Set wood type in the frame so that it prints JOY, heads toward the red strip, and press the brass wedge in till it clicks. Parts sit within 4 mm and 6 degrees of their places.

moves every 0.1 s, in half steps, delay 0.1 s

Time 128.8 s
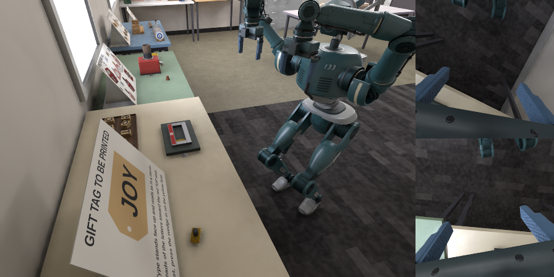C537 R546592528500600500556500417110e559555600 L578589458500600500556500417110e649548437

hold
B502500499
B509500497
B518501495
B528502493
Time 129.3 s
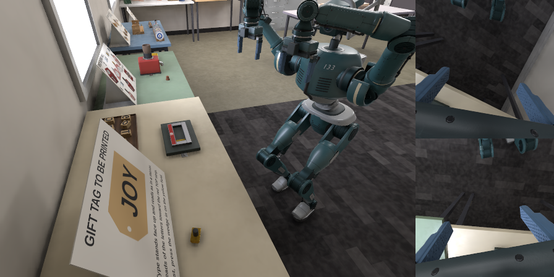C537 R543592527500600500555500416110e556555598 L575589457500600500555500416110e645548435

B536502490
B544502488
B550502486
B555502484
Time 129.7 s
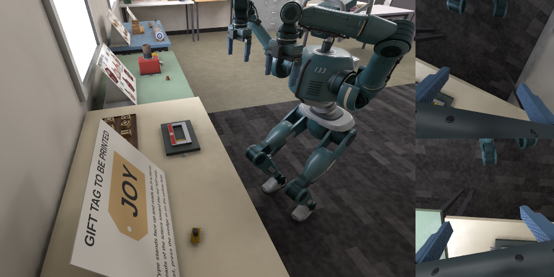C537 R528592520500600500552500415110e543555591 L556589448500600500552500415110e626548424

B560502483
B565502482
B566502481
B567502481
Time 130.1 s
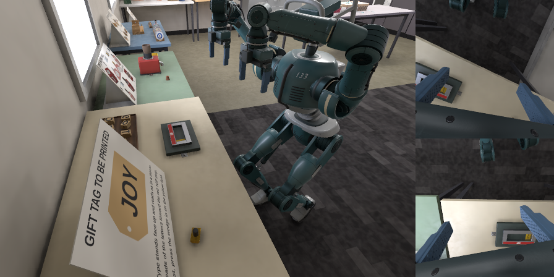C537 R504593510500600500547500412110e524555581 L528589438500600500547500412110e597548410

B568503481
B567503481
B565502481
B562502482
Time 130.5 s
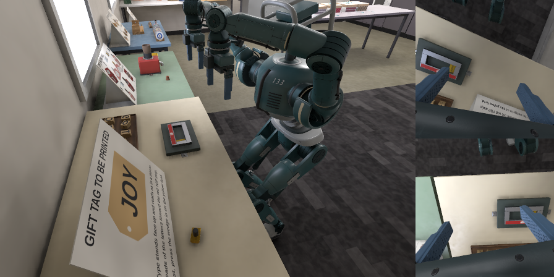C537 R478592502500600500542500409110e502555571 L499589428500600500542500409110e565548396

B557502484
B551502486
B544502487
B537502489
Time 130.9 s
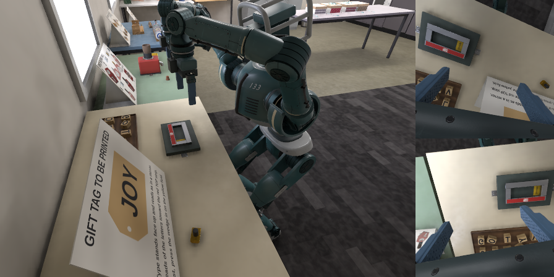C537 R458593497500600500538500407110e485555565 L475589422500600500538500407110e540548387

B529501492
B520501495
B512501497
hold
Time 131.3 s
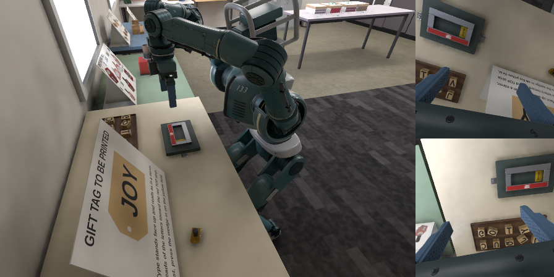C537 R449593494500600500536500407110e478555562 L465589419500600500536500407110e529548383

hold
hold
hold
hold
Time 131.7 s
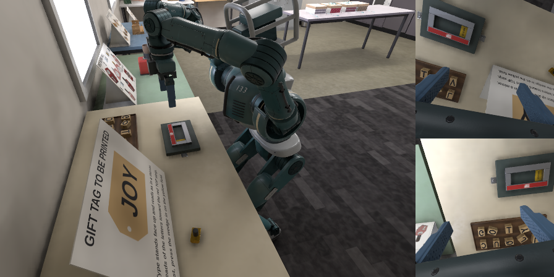C537 R449592495500600500536500407110e478555562 L465589419500600500536500407110e529548383

R486512487500506500460 L512510487
R471526470500518500460 L525520474
R457538455500544500460e469502457 L542534454
R448544446500570500460e467502447 L556546438
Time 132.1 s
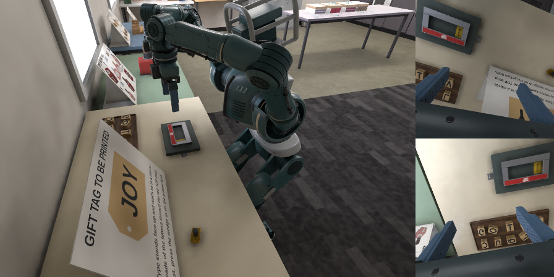C537 R444597489500600500520500402089e474555556 L470593414500600500536500407110e535550377

R444548443500584500465e472496440 L567554428
R445548445498588501500e472502440 L569558424
R445548445498590501500e467510440 L573558423e572562425
R445546445498588501500e465518439 L571558424e569576429
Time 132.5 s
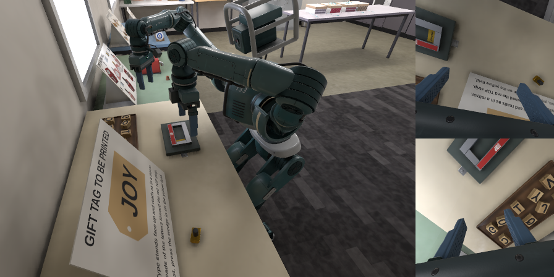C537 R431608477501600500455501411054e467556543 L486606397499600500536500407110e551561360

R445546445500588500500e466522437 L570558422e574580438
R445548445500590500500e465530435 L570558422e574592447
R445548445498588501500e469532435 L567554428e568598457
R445548445498588501500e471538434 L560550436
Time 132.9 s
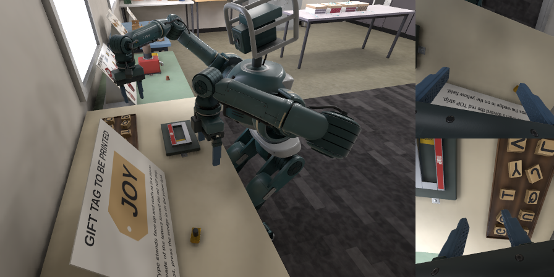C537 R419619465501600500409501459054e459562528 L501619381500600501536501407110e567581348

R446546447501588502500e474542430 L543534451
R445548445501590502500e479546423 L528522468
R445548445498588501500e482556424 L512510485
R449548448498584501500e487560421 L503502496
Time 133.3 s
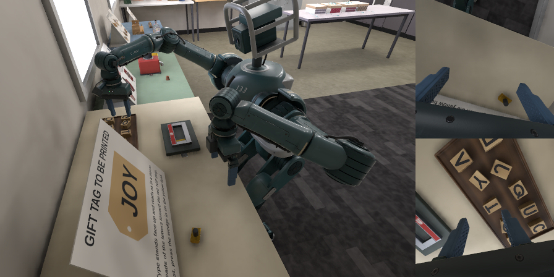C537 R407629453500600500403500525054e454573511 L508625373500600500536500407110e574591346

R454550454500570500500
R459548458500550500500 L500500500
R464548464498538501500
R475548477499524503500
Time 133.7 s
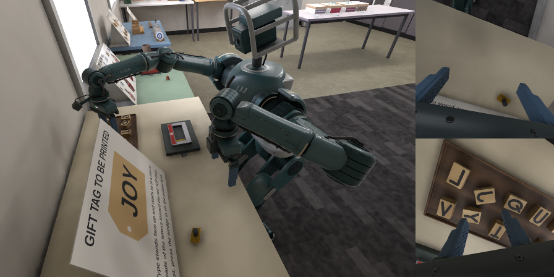C537 R398640443501600500422501563054e454588494 L508624373500600500536500407110e574591346

R487544488501508502500
R495526494
hold
hold
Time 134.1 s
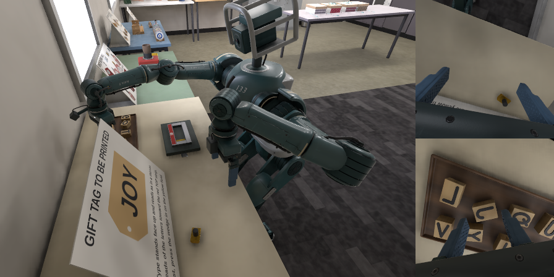C537 R396646442500600500425500566054e454594489 L508624373500600500536500407110e574591346

hold
hold
R496516502
R496530500498498501500
R496532500
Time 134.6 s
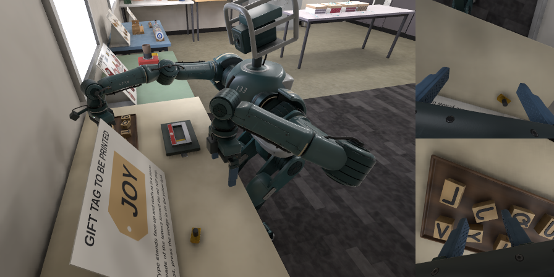C537 R396649442500600500424500565054e454595490 L508624373500600500536500407110e574591346

R497522499
R500512500
hold
hold
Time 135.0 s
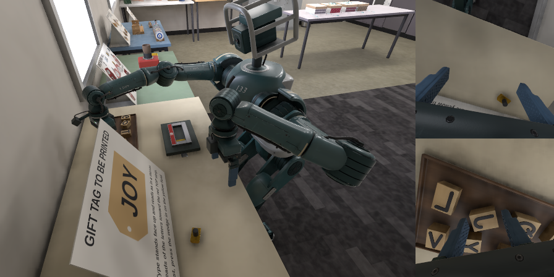C537 R396653442500600500424500565054e453596491 L508624373500600500536500407110e574591346

R500500500500500500477
R500500500
hold
hold
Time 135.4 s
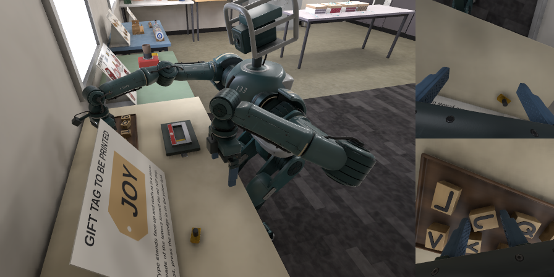C537 R396653442500600500424500565040e453596491 L508624373500600500536500407110e574591346

hold
hold
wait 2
R500480500
R503460501
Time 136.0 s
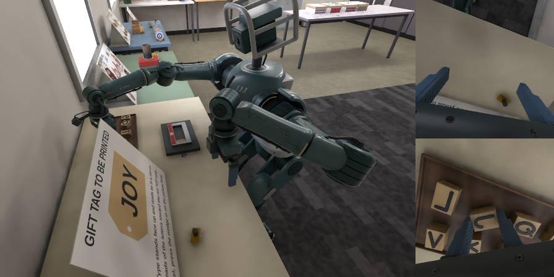C537 R396651442500600500424500565039e453596490 L508624373500600500536500407110e574591346

R519450506500494500500
R535450511500488500500
R544450516500486500500e491438567
R558462522502478499500e494444572
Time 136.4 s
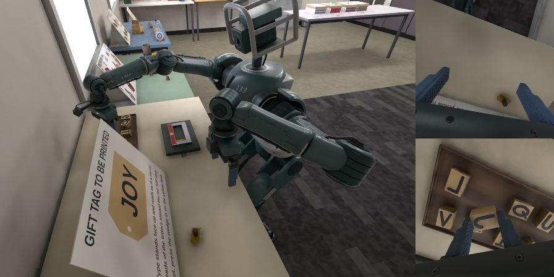C537 R402640444499600500419500559039e452584500 L508624373500600500536500407110e574591346

R574476527502468499500e501440578
R591484533499460498500
R603490535501454497500
R611494538502450499500
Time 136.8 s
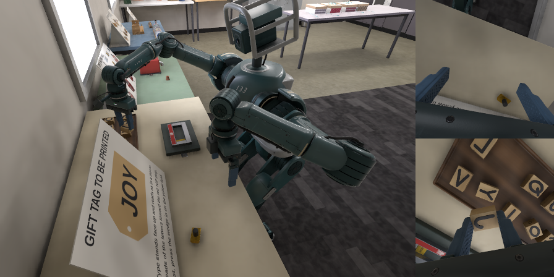C537 R421636450499600500406500534039e453572518 L508624373500600500536500407110e574591346

R615494540502448499500
R615496540501448497500e517472563
R613498541501448497500e518476554
R609504539502452499500
